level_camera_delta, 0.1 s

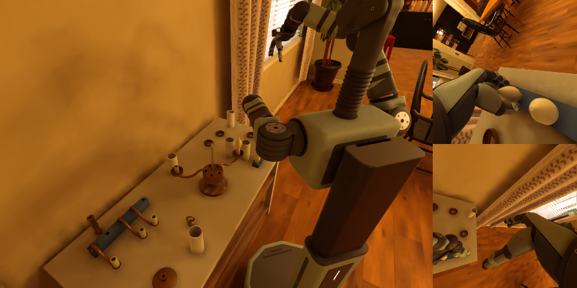R 269 311 1087, 0 100 0, -25 0 97, 81, tips 13 -11 103, 20 89 104, 5 90 105, -9 34 55. L 307 800 1116, 0 100 0, -87 0 -49, 42, tips 13 -12 105, 20 -67 106, 5 -66 105, -8 -34 55. Base. Camera 1642, -1 60 80, 100 2 0

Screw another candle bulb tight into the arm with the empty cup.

R500500500500500500500t500500500i500500500m500500500r500500501 L501504500500500500499t500500500i500500500m500500500r500500500 B500500500
